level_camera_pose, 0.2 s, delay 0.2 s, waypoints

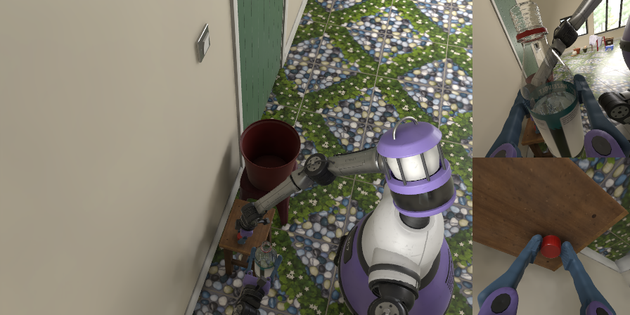R -50 1806 823, -22 98 0, -2 0 -100, 32. L 41 1495 606, 34 0 94, 94 0 -34, 75. Camera 2177, -3 83 56, 100 4 0
R487951456478598500498500400032 L510874401534500594594500466075

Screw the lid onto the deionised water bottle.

R487936453478598501497500400023 L510873401534500594594500466066
